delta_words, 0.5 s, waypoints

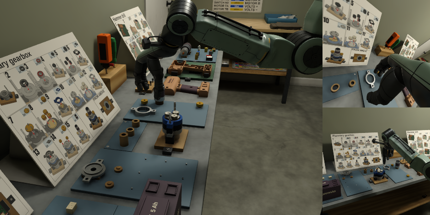R -35 334 862, -2 100 0, -54 -1 84, 64, tips 20 14 149, 30 98 150, 9 97 150, -13 48 80. Camera 437, 0 42 91, 100 0 0

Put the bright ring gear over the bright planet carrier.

R left 23 down 47 away 45 cw 23 tipright 1 open 1t500500500i500501500m500500500r500500500
